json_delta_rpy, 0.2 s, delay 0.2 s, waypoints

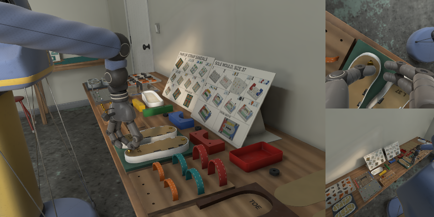R 564 -481 35, 0 0 -100, -70 71 0, 18, tips 0 -21 159, 15 20 160, -15 20 160. Base. Camera 672 -1404 474, 3 95 -32, 99 -7 -9

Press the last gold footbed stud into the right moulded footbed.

{"arm": {"position": {"x": -5.3, "y": -9.0, "z": 0.4}, "rotation": {"roll": 0.4, "pitch": -0.8, "yaw": 0.1}, "thumb": {"thumb_x": 0.0, "thumb_y": -0.3, "thumb_z": 0.4}, "index": {"index_x": 0.0, "index_y": 0.2, "index_z": 0.1}, "middle": {"middle_x": 0.0, "middle_y": 0.3, "middle_z": 0.1}}, "base": {"forward": 0.1, "left": 0.1, "turn_left": 0.1}}
